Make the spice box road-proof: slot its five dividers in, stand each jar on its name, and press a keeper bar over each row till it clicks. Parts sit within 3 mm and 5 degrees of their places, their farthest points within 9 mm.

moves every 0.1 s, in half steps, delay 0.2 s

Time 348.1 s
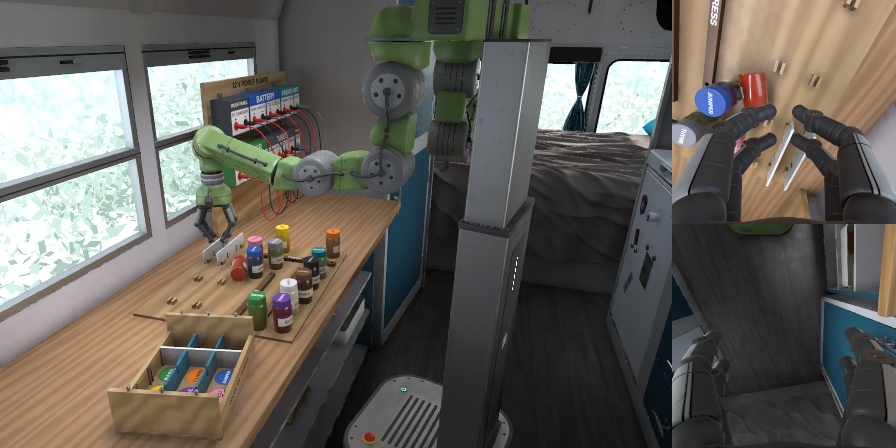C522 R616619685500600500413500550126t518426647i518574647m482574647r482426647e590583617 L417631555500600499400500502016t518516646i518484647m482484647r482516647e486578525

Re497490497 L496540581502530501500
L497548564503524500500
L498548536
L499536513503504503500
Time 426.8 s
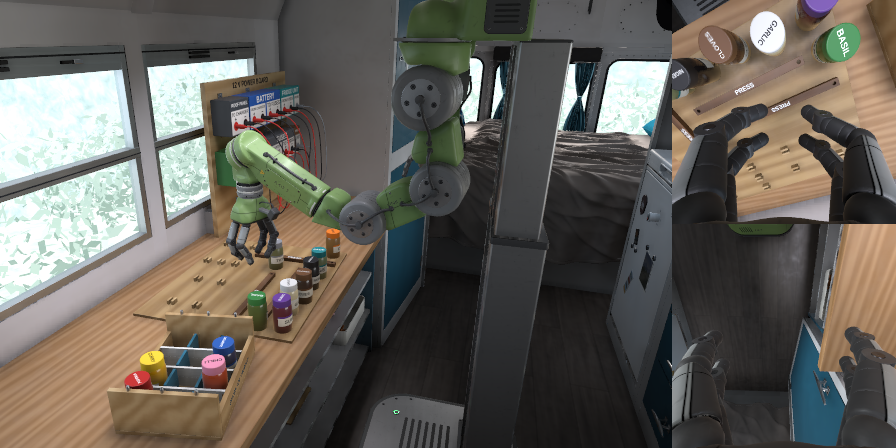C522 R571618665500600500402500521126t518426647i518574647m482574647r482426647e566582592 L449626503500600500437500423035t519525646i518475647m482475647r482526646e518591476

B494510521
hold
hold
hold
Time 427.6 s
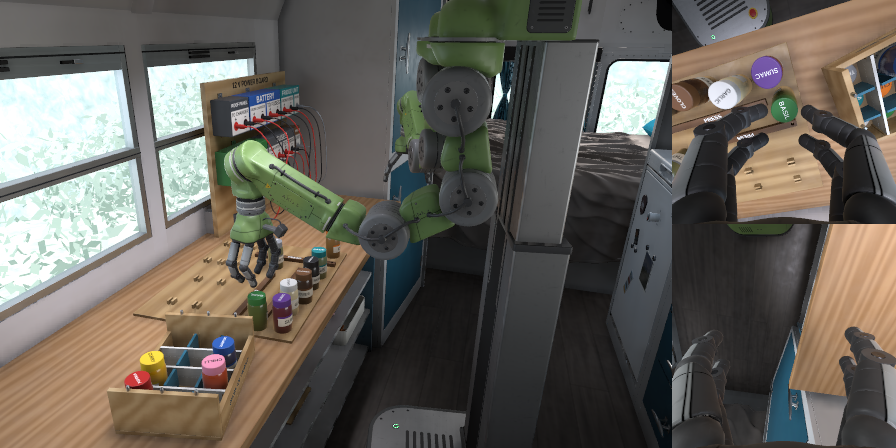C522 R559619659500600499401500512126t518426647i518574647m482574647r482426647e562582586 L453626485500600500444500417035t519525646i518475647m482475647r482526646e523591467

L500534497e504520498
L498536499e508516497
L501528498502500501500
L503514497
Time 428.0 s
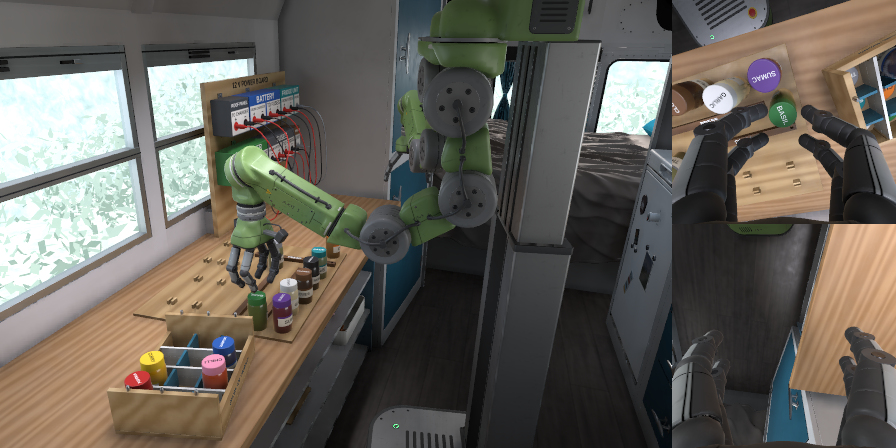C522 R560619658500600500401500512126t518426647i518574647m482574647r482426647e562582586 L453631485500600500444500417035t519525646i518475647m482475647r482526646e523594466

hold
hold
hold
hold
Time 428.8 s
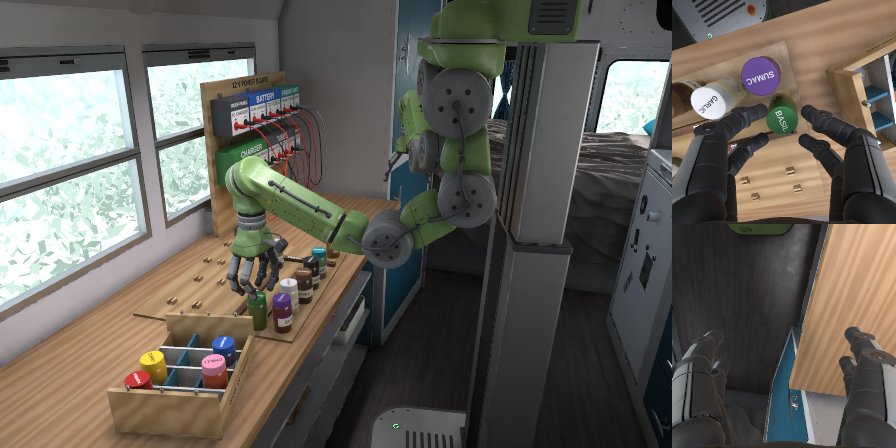C522 R559619658500600500401500512126t518426647i518574647m482574647r482426647e562582586 L453635485500600500444500417033t519524646i518475647m482475647r482525646e524596466

L500518500t500495500i500506500m500505500r500496500
L501508498t500495500i500506500m500505500r500496500
Lt500501500i500501500m500501500r500496500
Lt500499499i500503499m500503499r500499500
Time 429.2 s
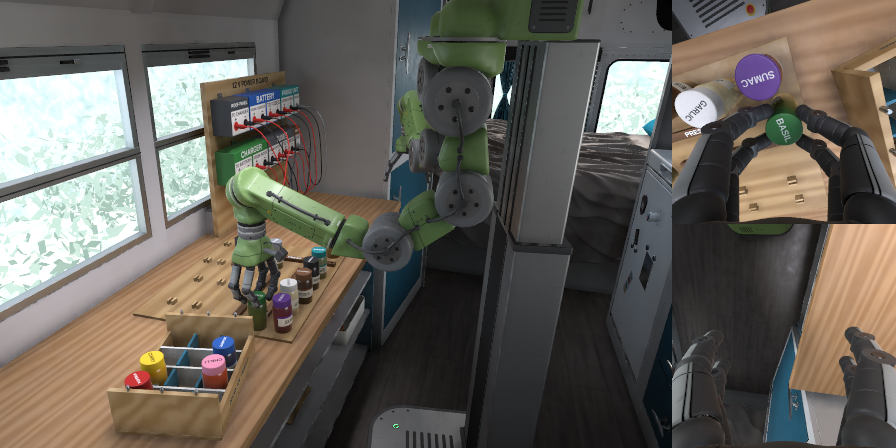C522 R560619658500600500401500512126t518426647i518574647m482574647r482426647e562582586 L453639485500600500444500417021t519519647i518481648m482481647r482520647e524597466

Lt500491497i500513495m500512496r500490497
Lt500485495i500520492m500520492r500482493
L503496497i500520492r500481493
L501476496
L498452496502502501500r500483493
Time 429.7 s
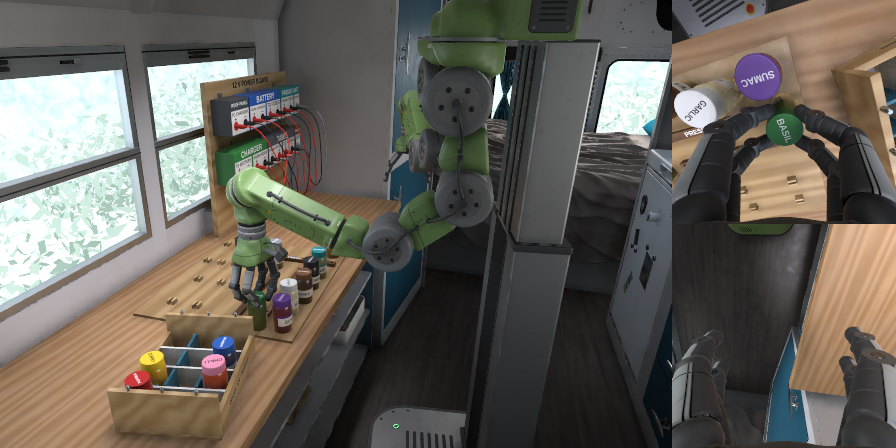C522 R559619658500600500401500512126t518426647i518574647m482574647r482426647e562582586 L453639485500600500444500417018t519517646i518483647m482483646r482519646e525597466

L492430491502508501500t499487494i500520491m500519492r500482492
L487420481500516500500
L480426472500524500500t499485494i500523490m500521491r500479491
L474442466500532500500t500484493i500525488m500524489r500477490
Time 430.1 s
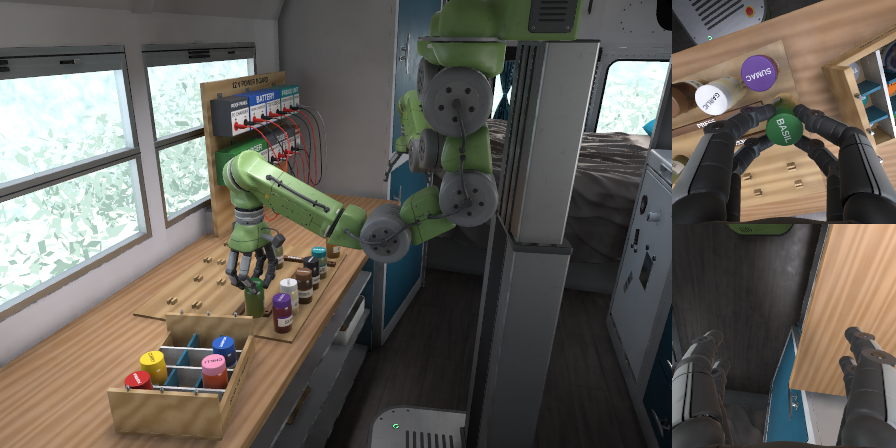C522 R560619658500600500401500512126t518426647i518574647m482574647r482426647e562582586 L451626483500600500439500421017t519517646i518484646m482483646r482518646e522589466

L466454460500534500500t500483493i500526488m500525489r500476490
L463464454500534500500
L461474450500536500500t499483493r500476489
L460480449500536500500
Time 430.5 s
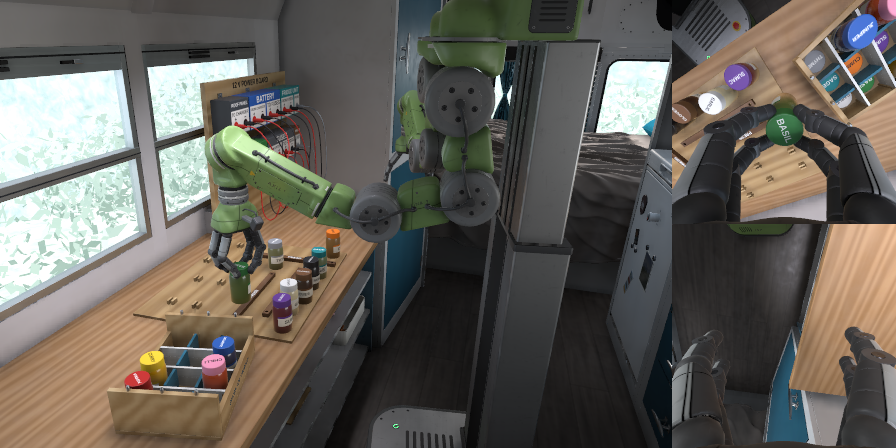C522 R559619658500600500401500512126t518426647i518574647m482574647r482426647e562582586 L444616475500600500421500438017t519517646i518484646m482484646r482518646e515579464

L458486448499534502500
L458494448499534502500
L457498446499536502500
L457498446499536502500
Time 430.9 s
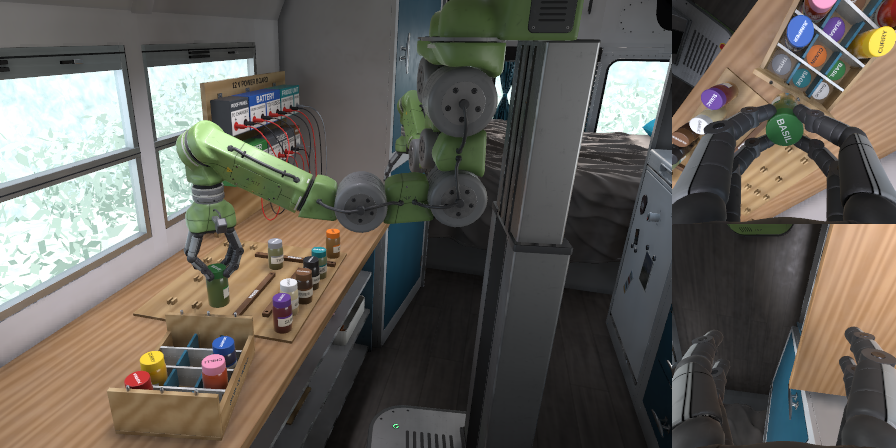C522 R560619658500600500401500512126t518426647i518574647m482574647r482426647e562582586 L434613464501600500408501461017t519517646i518484646m482484646r482518646e507574461

L458498448500534503500
L458498448502534501500
L457500446500536500500
L458502448499534502500
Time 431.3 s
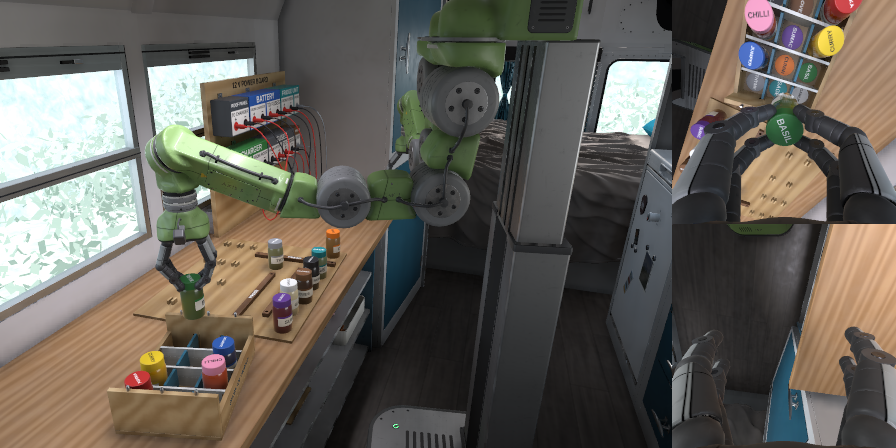C522 R559619658500600500401500512126t518426647i518574647m482574647r482426647e562582586 L425613453501600501401501487017t519517646i518484646m482484646r482518646e499570456

L464504456500524503500
L472506465500514503500
L486504480
hold
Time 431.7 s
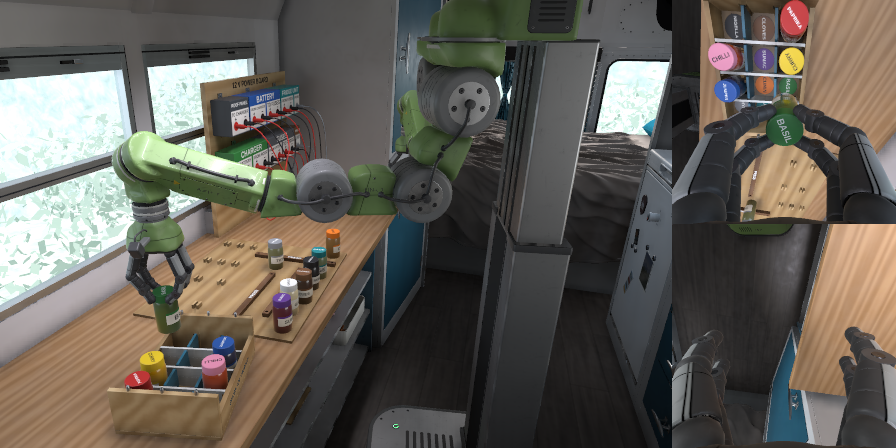C522 R559619658500600500401500512126t518426647i518574647m482574647r482426647e562582586 L416615443501600500400501507017t519517646i518484646m482484646r482518646e491566452

hold
hold
L503516500499500502500
L504538498
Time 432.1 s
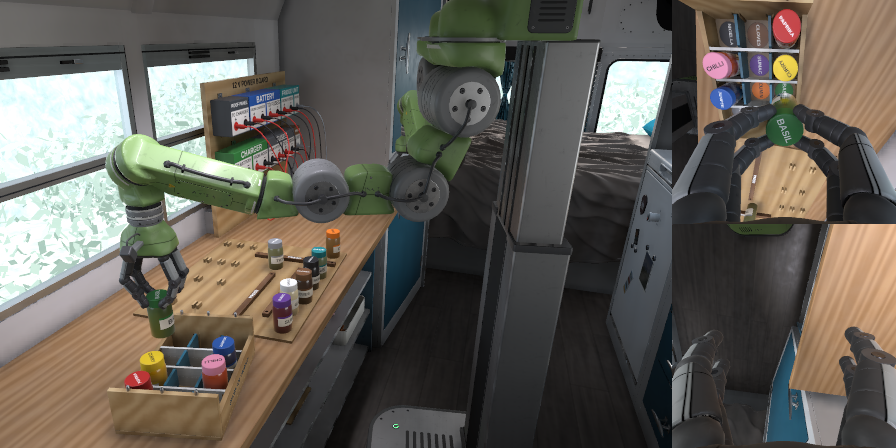C522 R560619658500600500401500512126t518426647i518574647m482574647r482426647e562582586 L416615442500600500400500507017t519517646i518484646m482484646r482518646e491566452

L504560498
L501572498502500501500
L501572498
L501562498
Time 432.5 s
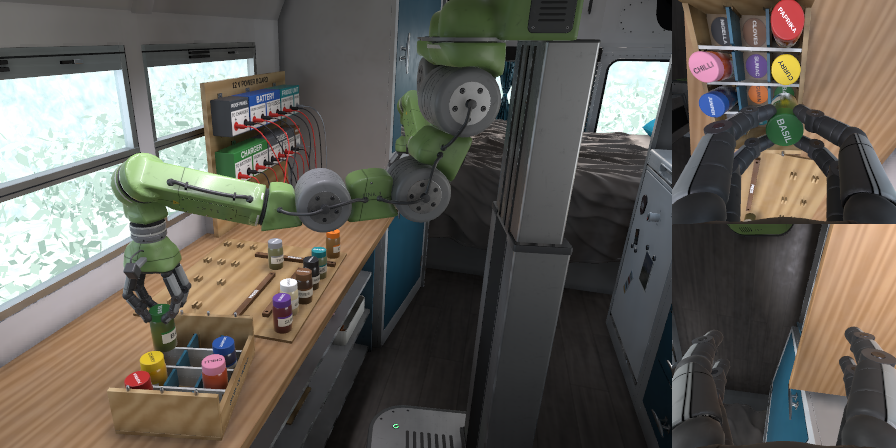C522 R559619658500600500401500512126t518426647i518574647m482574647r482426647e562582586 L416627442500600500400500507017t519517646i518484646m482484646r482518646e492573452

L503544500
L503528500
L503516500
L503508500
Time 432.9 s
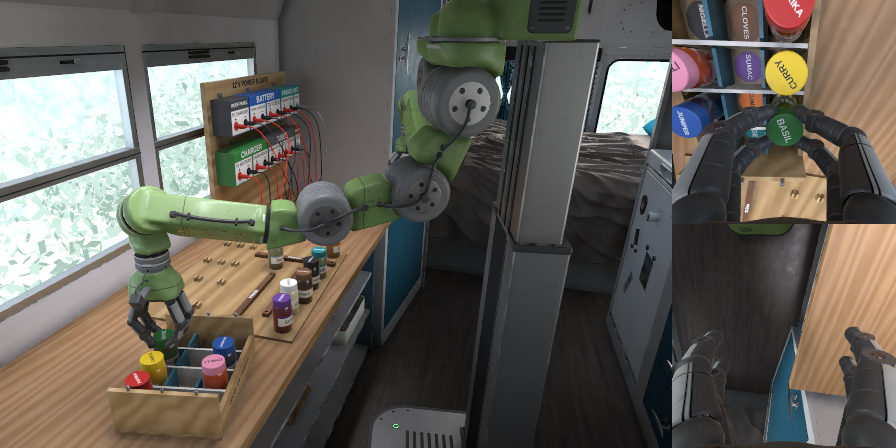C522 R559619658500600500401500512126t518426647i518574647m482574647r482426647e562582586 L416638442500600500400500507017t519517646i518484646m482484646r482518646e493577452

L501502498
hold
hold
hold
hold
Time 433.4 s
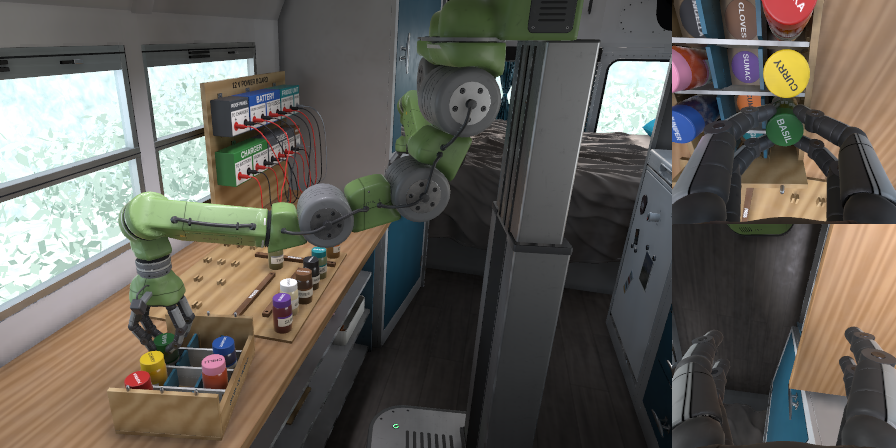C522 R560619658500600500401500512126t518426647i518574647m482574647r482426647e562582586 L416639442500600500400500507017t519517646i518484646m482484646r482518646e493578452

L503500497
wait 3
Lt499491497i501513495m501513495r501487495
Lt500500501i500501500m500501500r500499500
Lt500501500i500499500m500499500r500501500
L503502500t500501500i500499500m500499500r500501500
Lt500502499i500498500m500498500r500501500
Li500498500m500498500r500502500
Lt500506500i500492500m500493500r500506500
Lt499507500i500492500m500492500r500507500
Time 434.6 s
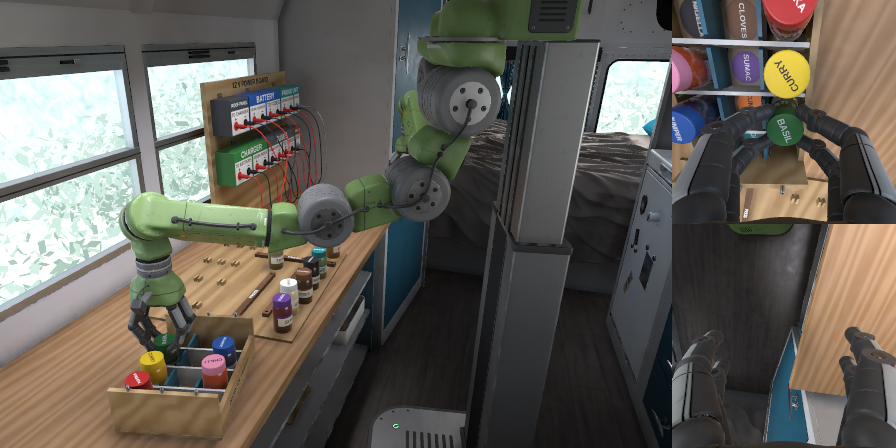C522 R560619658500600500401500512126t518426647i518574647m482574647r482426647e562582586 L416639442500600500400500507022t519520646i518481647m482481646r482521646e493578452

Li500494500m500495500
Lt499502500i500498500r500501500
L501488498
L501474498r500498500
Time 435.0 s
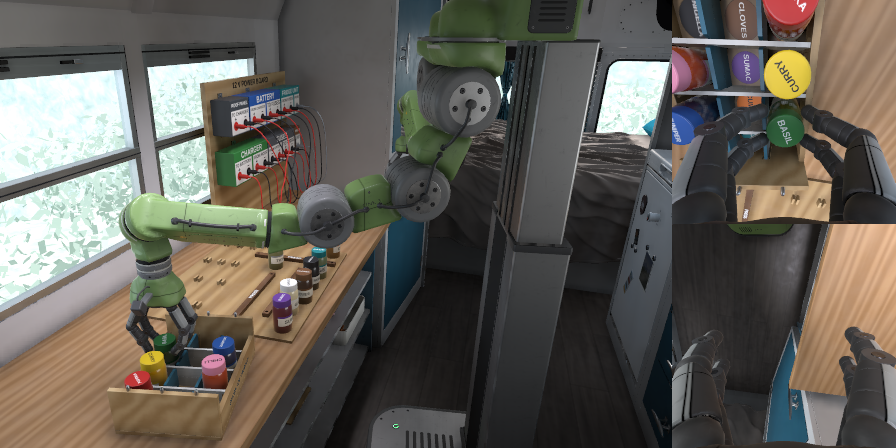C522 R559619658500600500401500512126t518426647i518574647m482574647r482426647e562582586 L416640442500600500400500507036t518526646i518474647m482474647r482527646e493578452

L510460504t500499500
L527450518
L546452535
L569464552
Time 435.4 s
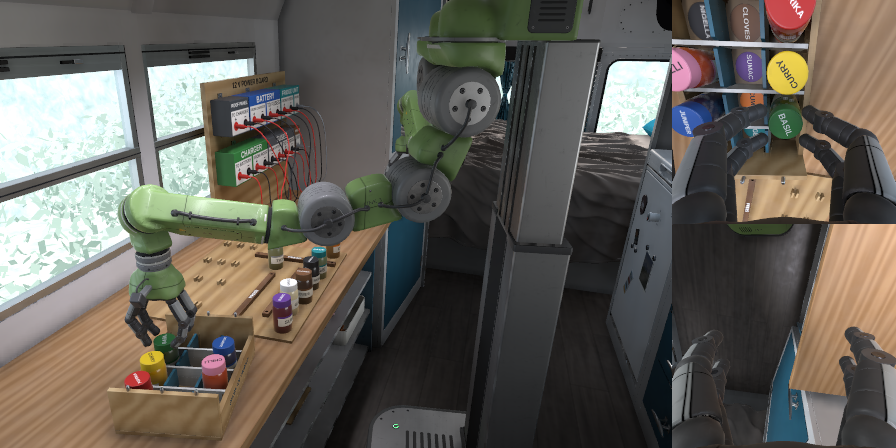C522 R559619658500600500401500512126t518426647i518574647m482574647r482426647e562582586 L417633443499600500400499507036t518526646i518474647m482474647r482526646e495577453

L582478564
L585488567
L585494567
L587500568
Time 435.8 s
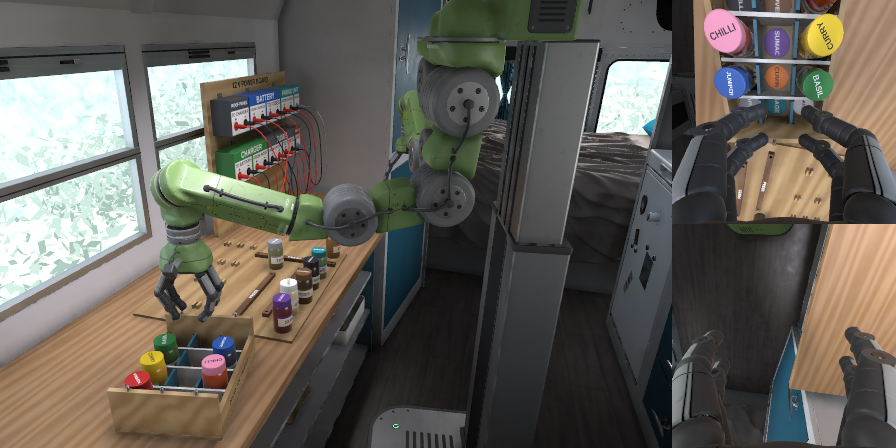C522 R560619658500600500401500512126t518426647i518574647m482574647r482426647e562582586 L432626455498600500400498507035t518525646i518474647m482474647r482525646e510581458

L588504566
L588506566
L584512565
L581520563
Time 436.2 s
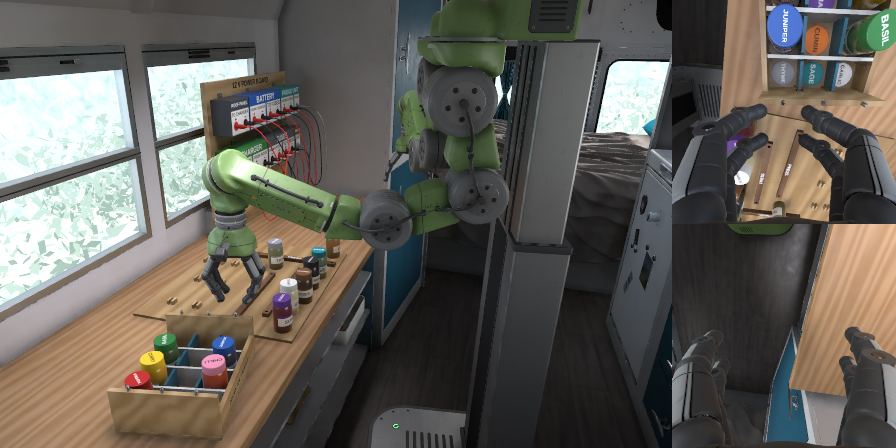C522 R560619658500600500401500512126t518426647i518574647m482574647r482426647e562582586 L451626469499600500400499507035t518525646i518474647m482474647r482525646e527585462

L566526549
L543534530
L522530514
L509516505
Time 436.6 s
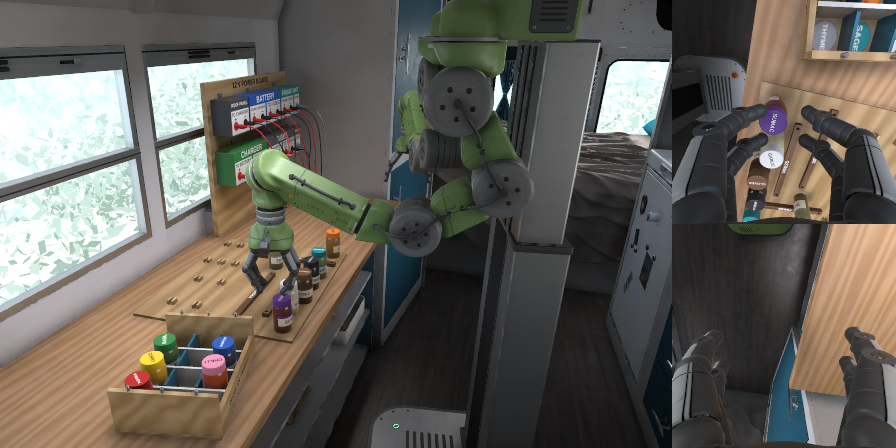C522 R560619658500600500401500512126t518426647i518574647m482574647r482426647e562582586 L466631482499600500400499507035t518525646i518474647m482474647r482525646e539589462

hold
hold
hold
L501514498t500496500i500505500m500505500r500496500
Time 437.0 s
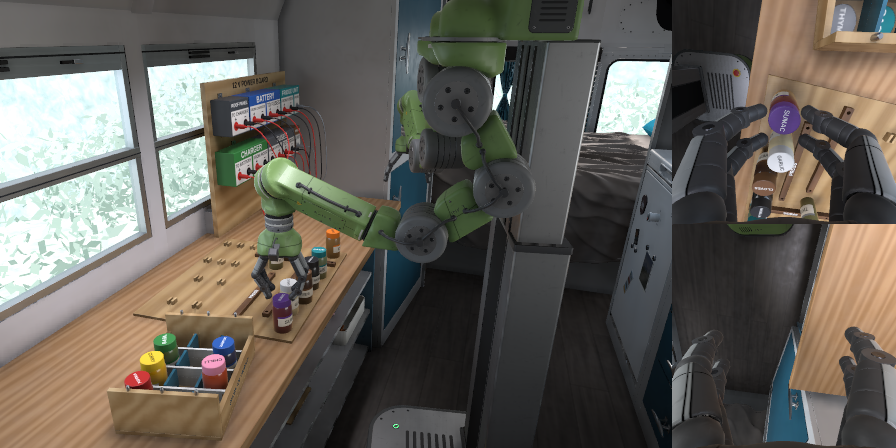C522 R559619658500600500401500512126t518426647i518574647m482574647r482426647e562582586 L467634483500600500400500507035t518525646i518474647m482474647r482525646e539590462

L498530499
L500528497i500505500m500505500r500496500
L501518498t500496500i500505500m500505500r500496500
Li500505500m500505500r500496500
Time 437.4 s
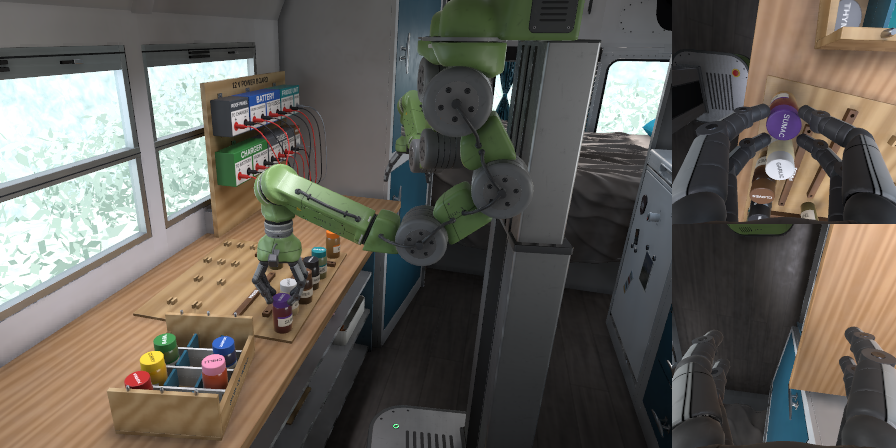C522 R560619658500600500401500512126t518426647i518574647m482574647r482426647e562582586 L467638483500600500400500507027t518522646i518478647m482478647r482522646e540593462

Lt500496501i500505500m500499500r500496501
Lt501500500i500502499m500502499r500499500
Lt500493497i500511495m500512496r500490496
Lt500487494i500521491m500522491r500481491
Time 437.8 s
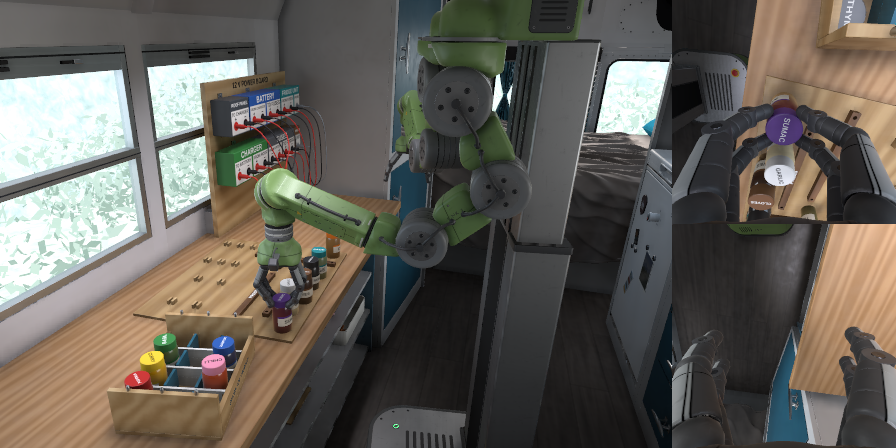C522 R560619658500600500401500512126t518426647i518574647m482574647r482426647e562582586 L467639483500600500400500507023t518520647i518481647m482479647r482520647e540593462

L500496497i500519492m500519492r500482492
L500476497i500518493m500518493r500482493
L497454497
L490430494i500518493r500482493
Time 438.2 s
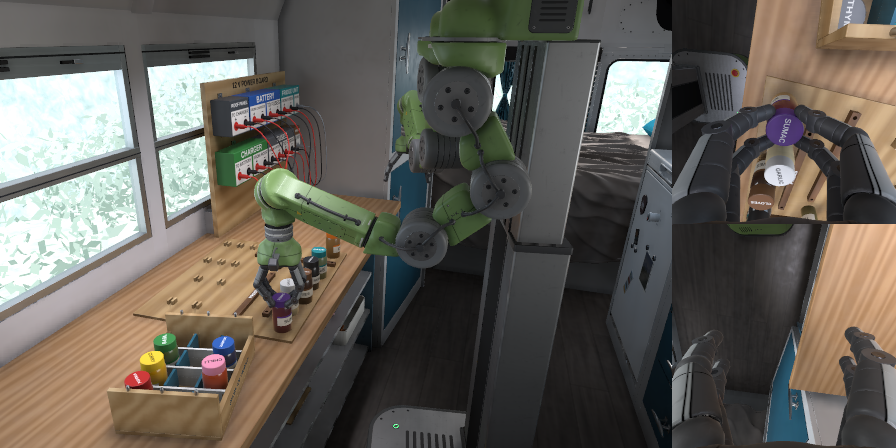C522 R559619658500600500401500512126t518426647i518574647m482574647r482426647e562582586 L467638483500600500400500507019t519518645i518483646m482483645r482518646e540592462

L478416489t500487495i500520492m500519492r500480492
L461416474t500485494i500522490m500522490r500477490
L450426457t499484493i500524489m500523489r500476489
L446442440
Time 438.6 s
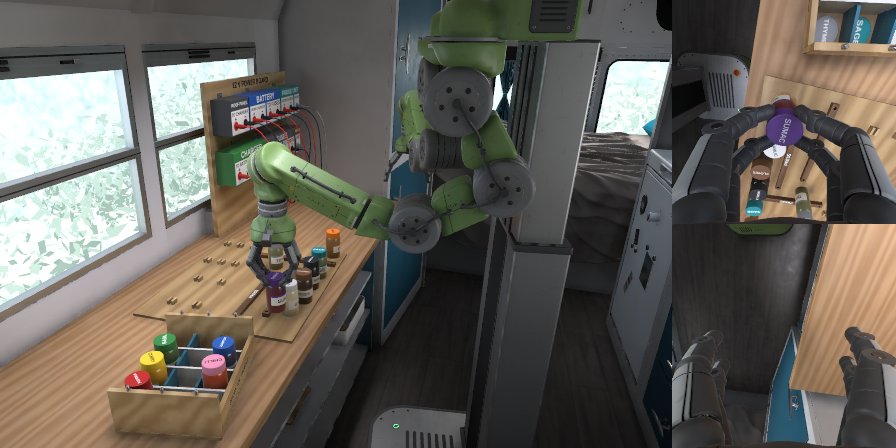C522 R560619658500600500401500512126t518426647i518574647m482574647r482426647e562582586 L462621480499600500400499507018t519517645i518483646m482483645r482518646e533583463

L444460427t499485494m500523490
L446474419
L449484413
L450492411
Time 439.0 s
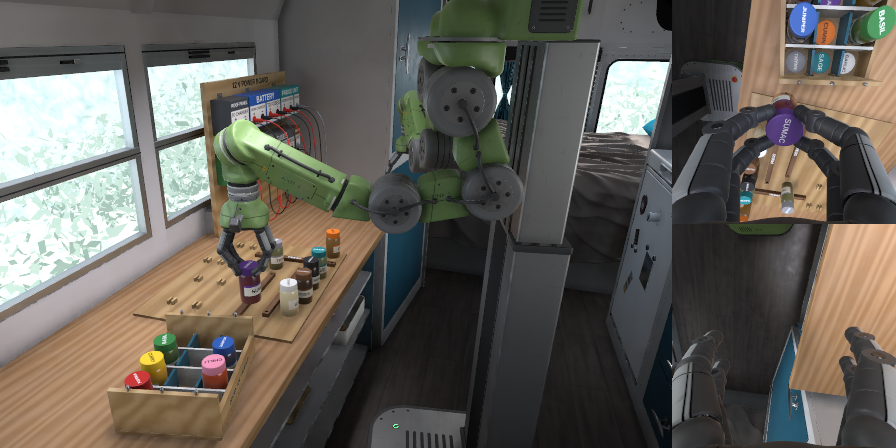C522 R559619658500600500401500512126t518426647i518574647m482574647r482426647e562582586 L450612466500600501400500507018t519517645i518484646m482484645r482518645e522574461

L451498410
L453502408
L454502410
L457504412
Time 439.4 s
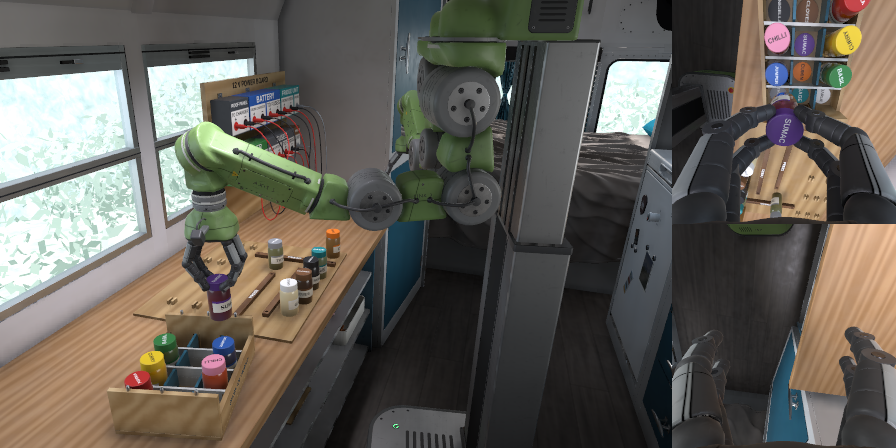C522 R560619658500600500401500512126t518426647i518574647m482574647r482426647e562582586 L439611446500600501400500507018t519517645i518484646m482484645r482518645e512571455

L462508419499502502500
L472512438
L482514460499500502500
L490510481
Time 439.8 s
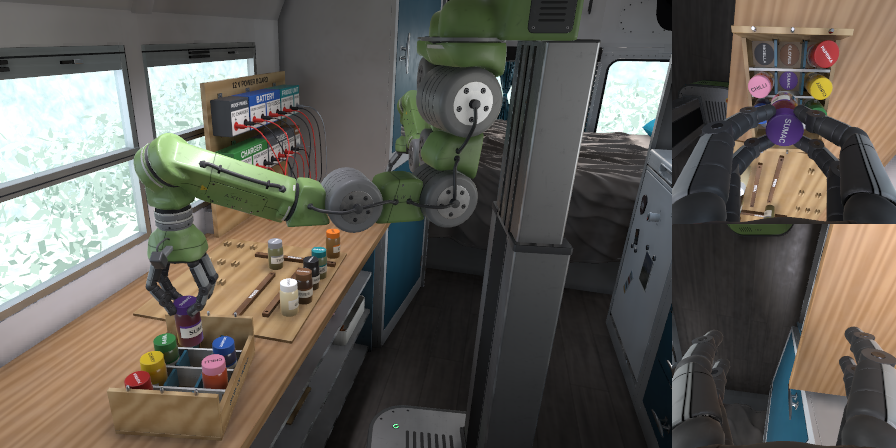C522 R559619658500600500401500512126t518426647i518574647m482574647r482426647e562582586 L430613429501600501400501508018t519517645i518484646m482484645r482518645e502569447

hold
hold
hold
hold
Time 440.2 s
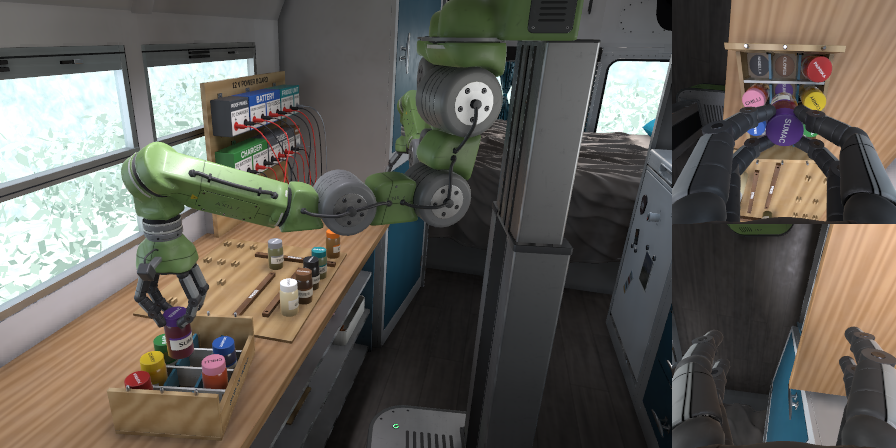C522 R560619658500600500401500512126t518426647i518574647m482574647r482426647e562582586 L429615427500600500400500508018t519517645i518484646m482484645r482518645e501570446

hold
L503520500
L504542498
L504562498
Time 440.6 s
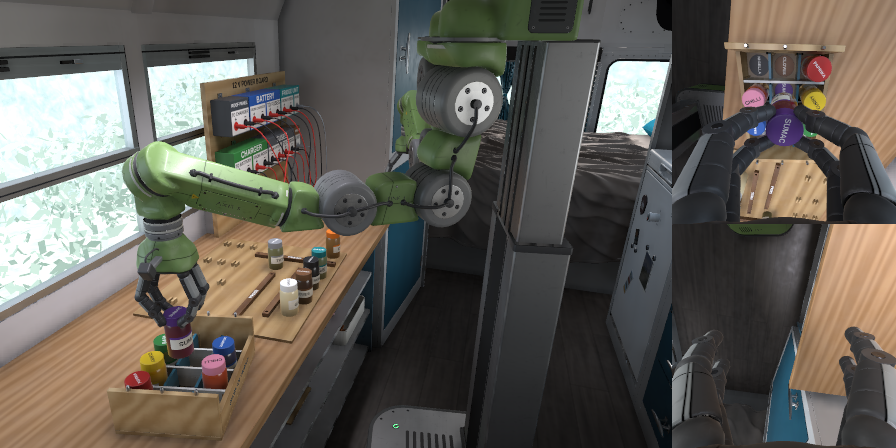C522 R560619658500600500401500512126t518426647i518574647m482574647r482426647e562582586 L429616427500600500400500508018t519517645i518484646m482484645r482518645e501571446

L503572500
L503572500i501523490m501522490r501476489
L501562498
L503544500
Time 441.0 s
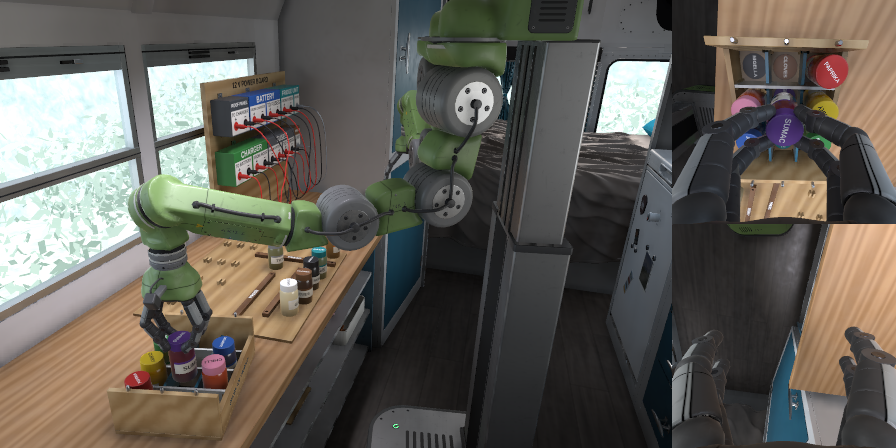C522 R559619658500600500401500512126t518426647i518574647m482574647r482426647e562582586 L429631427501600500400501508018t519517645i518484646m482484645r482518645e503579447

L503528500
L501516498
L501510498
Lt499484493i501523490m501522491r501476489
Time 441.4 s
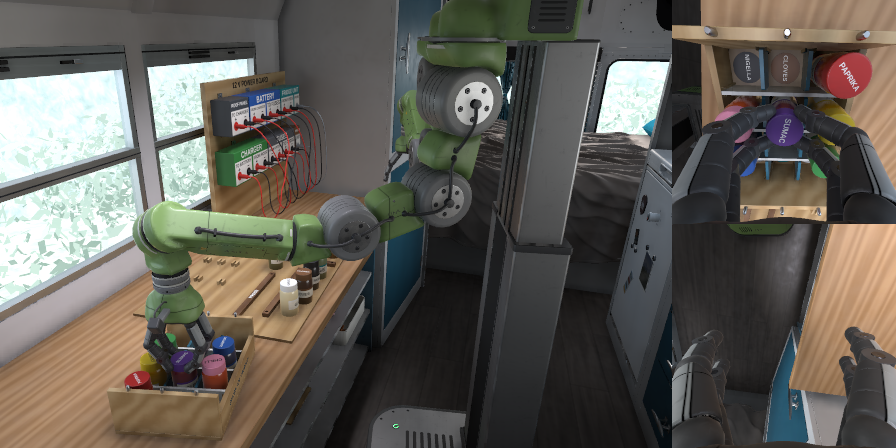C522 R560619658500600500401500512126t518426647i518574647m482574647r482426647e562582586 L429639427500600500400500508018t519517645i518484646m482484645r482518645e503582447

Li501523490m501522491r501476489
Li501523490m501522490r501476489
Li501523490m501523490r501476489
Lt499488495i501518493m501518493r501481492
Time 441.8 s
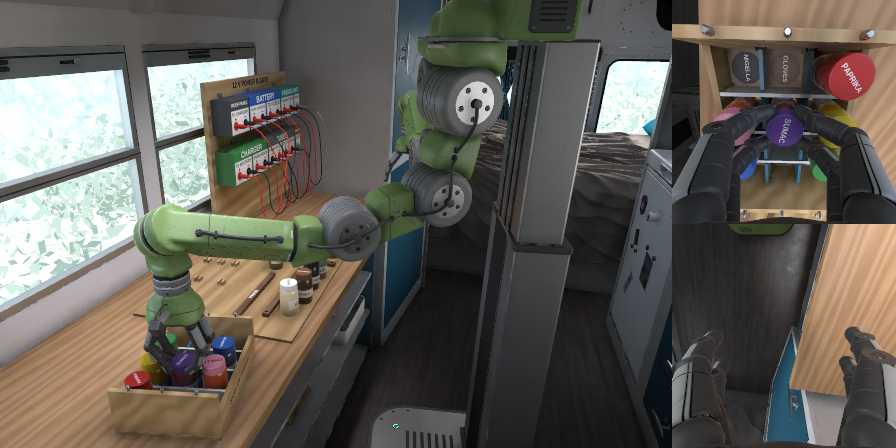C522 R560619658500600500401500512126t518426647i518574647m482574647r482426647e562582586 L429639427500600500400500508018t519517645i518483646m482483646r482518645e503582447

Lt500496499i500506498m500506498r500493498
Lt500501500i500499500m500499500r500501500
Lt500501500i500499500m500499500r500501500
Lt500502500i500499500m500499500r500502500
L503502500t500502500i500498500m500498500r500502500
Lt500505500i500495500m500495500r500505500
Lt499506500i500493500m500493500r500506500
Lt499506501m500493501r500505501
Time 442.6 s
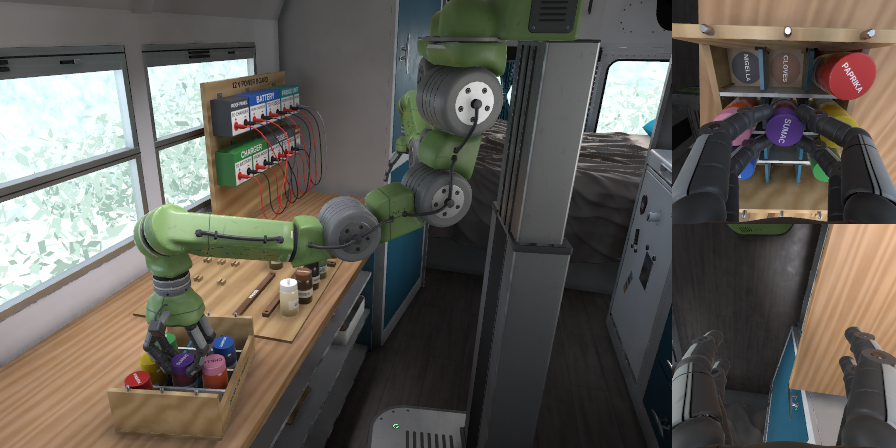C522 R560619658500600500401500512126t518426647i518574647m482574647r482426647e562582586 L429639427500600500400500508026t519521646i518479646m482480646r482521646e503582447

L501500498t500502501m500494501r500503501
L501498498i500497501m500495501
L501484498
L504468501
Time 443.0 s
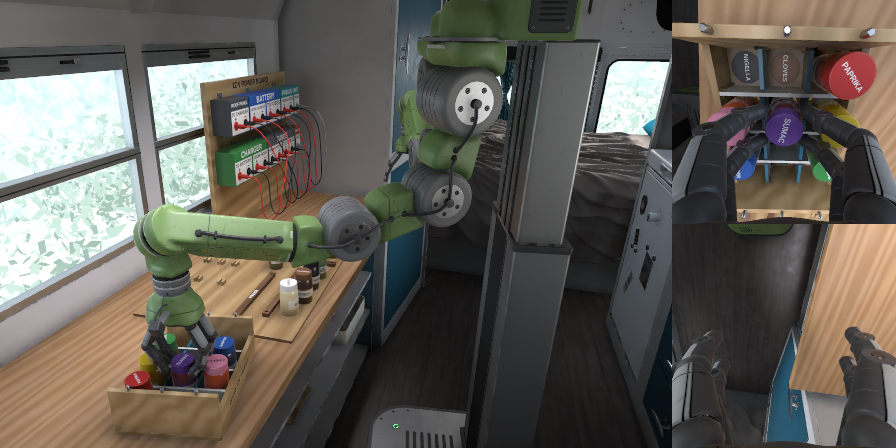C522 R560619658500600500401500512126t518426647i518574647m482574647r482426647e562582586 L429639427500600500400500508036t519526647i518474646m482473647r482526646e503582447

L511456515i500501500m500501500
Re500502500 L521454534m500503500e520484517
L532458557
L544470578500500500500
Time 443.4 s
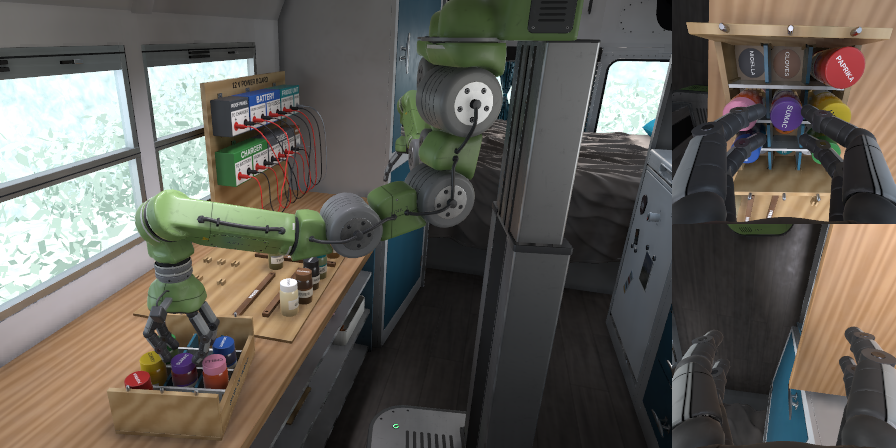C522 R559619658500600500401500512126t518426647i518574647m482574647r482426647e562582586 L431631431500600500400500508036t519525647i518473647m482472647r482526647e506580449

L551482587
L550488589
L550494589
L550496589
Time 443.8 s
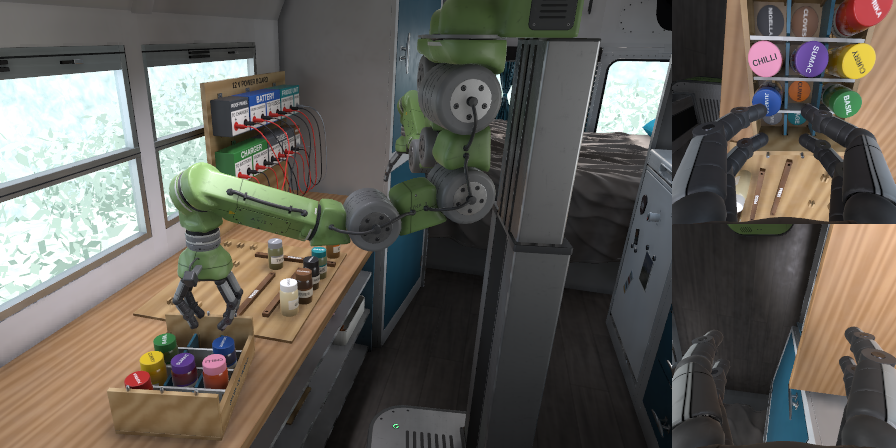C522 R560619658500600500401500512126t518426647i518574647m482574647r482426647e562583586 L441626449499600500400499508035t519525647i518474647m482474647r482526647e516581456

L550498589
L551500590
L553502589
L551504587
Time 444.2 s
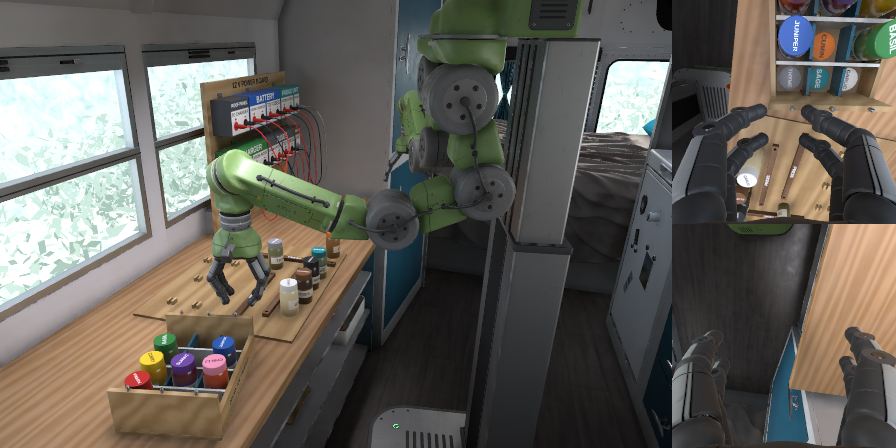C522 R560619658500600500401500512126t518426647i518574647m482574647r482426647e562583586 L452626468499600499400499508035t519525647i518474647m482474647r482526647e526584462

L551508587
L550510586
L547516583
L542522574
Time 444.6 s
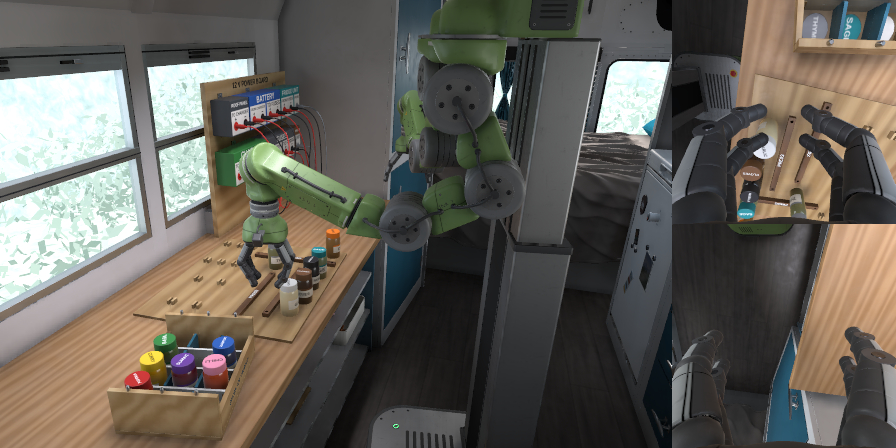C522 R560619658500600500401500512126t518426647i518574647m482574647r482426647e562583586 L463627488499600499400499508035t519525647i518474647m482474647r482526647e533586465

L530528550
L518528529
L509518511
hold
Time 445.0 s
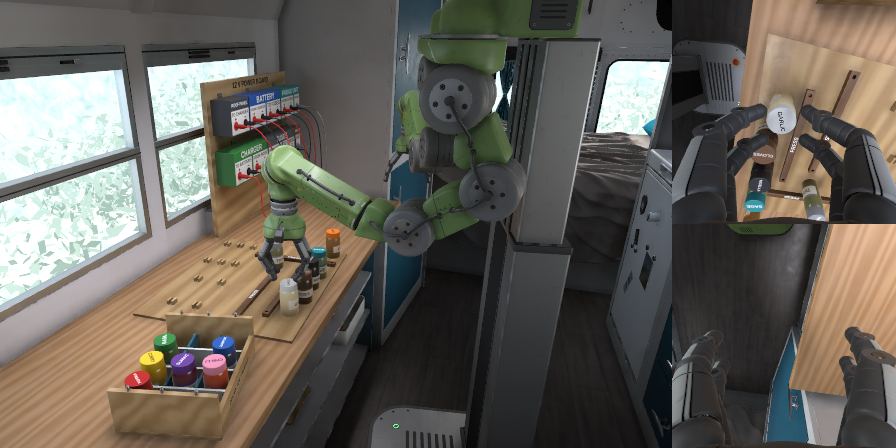C522 R560619658500600500401500512126t518426647i518574647m482574647r482426647e562583586 L469633500500600499400500508035t519525647i518474647m482474647r482526647e536590467

L501500498
hold
L501502498t500497500i500503500m500503500r500497500
L500516497t500495500i500506500m500505500r500495500e500520500
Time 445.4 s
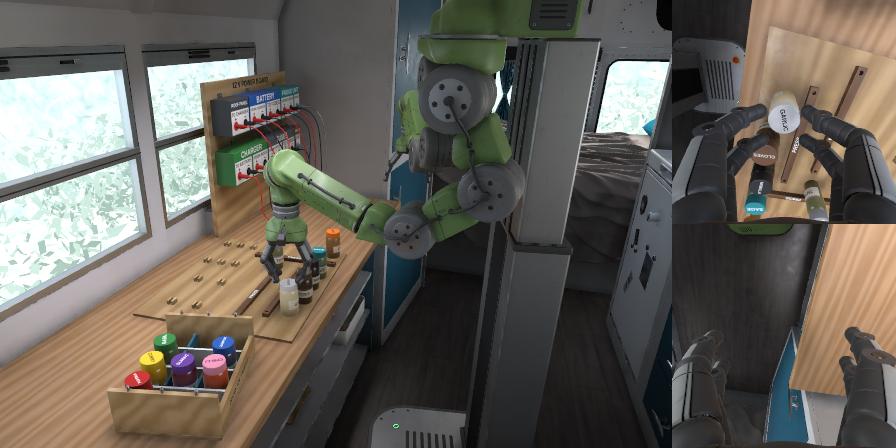C522 R560619658500600500401500512126t518426647i518574647m482574647r482426647e562583586 L470634501500600500400500508035t519525647i518474647m482474647r482526647e536591467

L500530497t500495500m500505500r500495500e501524498
L501526498t500495500i500506500m500505500r500495500
L501516498t500495500i500506500m500505500r500495500
L501508498t500495500i500501500m500505500r500495500
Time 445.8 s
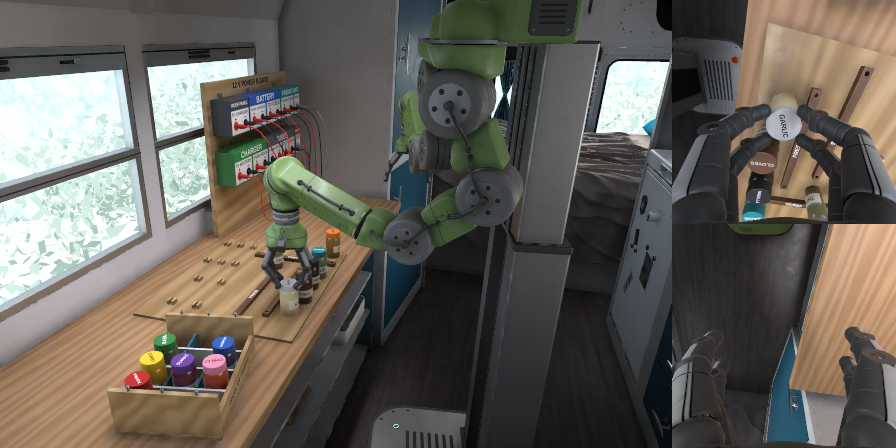C522 R560619658500600500401500512126t518426647i518574647m482574647r482426647e562583586 L469638501500600500400500508024t519520647i518479647m482479647r482521647e536594466

Lt500499499i500502499m500502499r500499499
Lt500493497i500512495m500511496r500490496
Lt500486494i500522491m500521491r500480492
Lt499481492i500527488m500526488r500474489
